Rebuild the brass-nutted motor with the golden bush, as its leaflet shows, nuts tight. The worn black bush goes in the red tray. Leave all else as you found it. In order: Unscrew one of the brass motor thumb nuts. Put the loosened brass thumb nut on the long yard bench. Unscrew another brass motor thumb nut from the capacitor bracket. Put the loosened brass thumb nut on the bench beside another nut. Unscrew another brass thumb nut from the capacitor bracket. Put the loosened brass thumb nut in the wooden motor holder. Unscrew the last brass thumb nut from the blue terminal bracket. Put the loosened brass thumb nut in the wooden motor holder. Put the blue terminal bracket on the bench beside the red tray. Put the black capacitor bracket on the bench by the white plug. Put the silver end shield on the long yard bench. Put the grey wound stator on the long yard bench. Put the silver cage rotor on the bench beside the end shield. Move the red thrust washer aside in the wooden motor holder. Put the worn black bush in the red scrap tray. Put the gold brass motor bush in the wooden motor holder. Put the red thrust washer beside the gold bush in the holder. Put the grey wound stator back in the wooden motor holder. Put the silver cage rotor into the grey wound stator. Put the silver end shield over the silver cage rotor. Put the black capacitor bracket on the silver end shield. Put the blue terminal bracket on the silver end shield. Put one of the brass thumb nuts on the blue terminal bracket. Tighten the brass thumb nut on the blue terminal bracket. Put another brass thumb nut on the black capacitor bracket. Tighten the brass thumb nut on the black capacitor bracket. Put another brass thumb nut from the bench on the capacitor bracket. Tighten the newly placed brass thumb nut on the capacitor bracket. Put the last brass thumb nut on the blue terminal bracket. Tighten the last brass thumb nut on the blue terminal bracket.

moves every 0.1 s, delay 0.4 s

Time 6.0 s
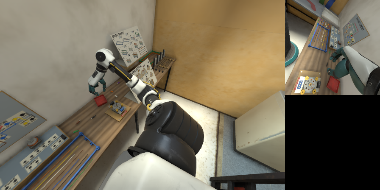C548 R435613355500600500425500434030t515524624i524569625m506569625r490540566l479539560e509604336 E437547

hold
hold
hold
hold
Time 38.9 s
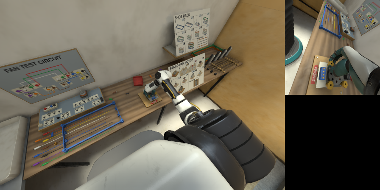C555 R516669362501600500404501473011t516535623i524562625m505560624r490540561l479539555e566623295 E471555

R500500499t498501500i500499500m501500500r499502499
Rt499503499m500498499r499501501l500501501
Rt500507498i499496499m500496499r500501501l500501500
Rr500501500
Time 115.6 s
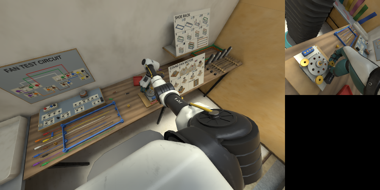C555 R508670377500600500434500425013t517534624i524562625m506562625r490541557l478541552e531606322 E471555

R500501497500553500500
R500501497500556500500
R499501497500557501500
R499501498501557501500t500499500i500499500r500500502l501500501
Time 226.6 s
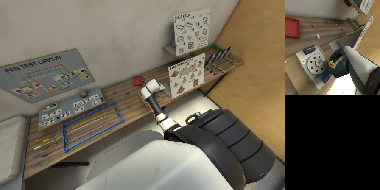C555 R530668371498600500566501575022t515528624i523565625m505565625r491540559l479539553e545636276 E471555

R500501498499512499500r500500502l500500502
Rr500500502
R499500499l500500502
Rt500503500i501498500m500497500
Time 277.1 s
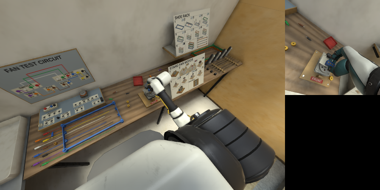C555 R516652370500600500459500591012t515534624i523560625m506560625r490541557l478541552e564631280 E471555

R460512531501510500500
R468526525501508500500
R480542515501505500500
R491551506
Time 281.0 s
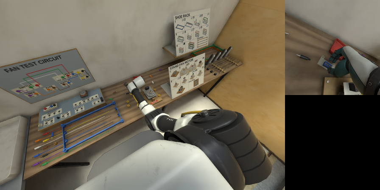C555 R488681392500600499483500599022t515529624i524565625m506565625r490540566l478539559e520626294 E471555

R537470490500485500500
R537473489500484500500
R532489490500486500500
R525507492499489500500
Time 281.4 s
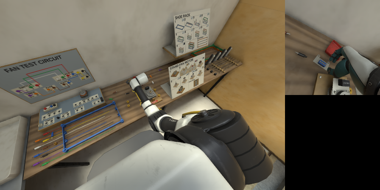C555 R494672391500600500475500597024t515527624i523566625m506567625r490540566l478539559e526629292 E471555

R514519496499493500500
R505520498
R500517499
R499512499
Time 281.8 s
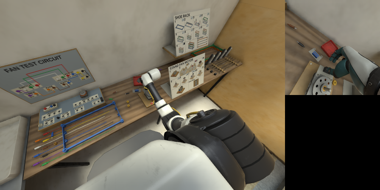C555 R508662387501600501456500590024t515527624i523566625m506567625r490540566l478539559e544630292 E471555

R500507499
R500503499
hold
hold
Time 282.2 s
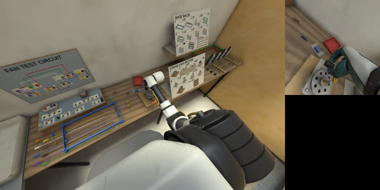C555 R512669386501600500450501587024t515527624i523566625m506567625r490540566l478539559e549630291 E471555

Rt500499501
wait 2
Rt500505500i500496500m500496500
hold
Rt500506500m500495500
Rt500506500i500501500m500495500
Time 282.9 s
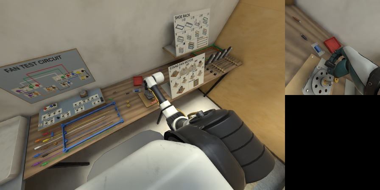C555 R512670386501600500450500587024t515527624i523566625m506567625r490540566l478539559e549630291 E471555

Rt500503499i500499500m500499500
R499501499t501510497i500495499m500496498r500500498l501500499
Rt502518493i499491497m500492496r500500497l501500497
Rt502520493i499490497m499490496
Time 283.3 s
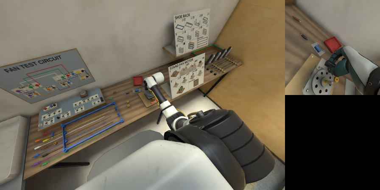C555 R512670386501600500450501587017t515531625i523563625m506563625r490540566l478539559e549630290 E471555

R499498500t502520493i498490497m499489496r500500497l501500497
R499494500r500500497l501500498
R500487500l500500498
R500480501500500501500i499490497r500500497l500500498
R502484511
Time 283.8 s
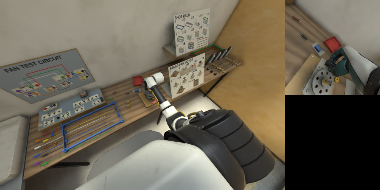C555 R512670386501600500450501587014t515534624i524562625m506562625r490540563l479539557e549630290 E471555

R505497526r500501497l500501498
R508513538
R509525543
R509533539r500501499l500501499
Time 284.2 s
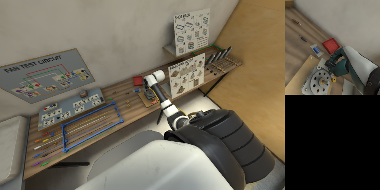C555 R512665387500600500450500587014t515533624i523562625m506562625r490540560l479540554e550630291 E471555

R507538532
R504536521
R501529510r499501499l500501499
R500520503
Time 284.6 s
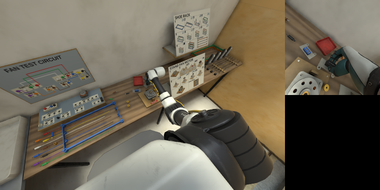C555 R515671402500600499450501587014t515533624i523562625m506562625r490541557l478541552e546624302 E471555

R500514500
R500508499
hold
hold
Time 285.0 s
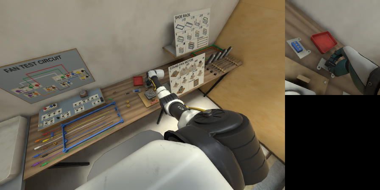C555 R517684409500600499450501587014t515533624i523562625m506562625r490542556l478542551e538616313 E471555

hold
Rt501515495i499493498m500492497
Rt500505499i500497499m500497499
Rt500499500i500501500m500501500
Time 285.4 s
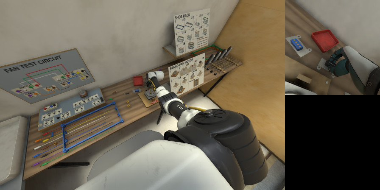C555 R517686409500600500450500587014t515533624i523562625m506562625r490542556l478542551e537616313 E471555

Rt500497500i500503500m500503500
Rt500496500i500504500m500504500
hold
Ri500501500r500499502l500499501
Rt500498500m500501500r500500504l501498503
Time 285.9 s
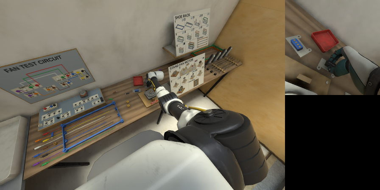C555 R517686409500600500450500587017t515531625i524563625m506563625r490542556l478542551e537616313 E471555

Rr500499503l501498506
R499496500i500501500r500499506l501499503
R499490500l500500502
R500486499r500499505l500500502
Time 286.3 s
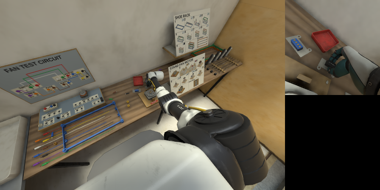C555 R517686409500600500450500587023t515528624i524566625m506566625r490542557l478542552e537616313 E471555

R500486499r500500502
R500491499r500500502
Rl500500502
R500500499
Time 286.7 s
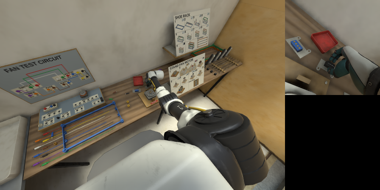C555 R517684409500600500450500587025t515527624i524567625m506567625r490541563l478540556e538616313 E471555

hold
Rl501499501
hold
hold
R499499499t500488500i500512500m500512500
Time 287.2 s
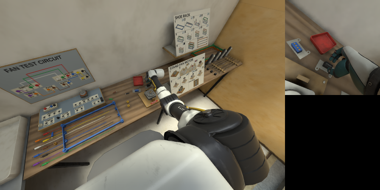C555 R517680409500600500450500587025t515527624i524567625m506567625r490540566l478540559e539617312 E471555

R499498499t500476500i500523500m500524500
R500495499t500473500i500527500m500527500
R500492499
R500488498
R499486496
R499484493
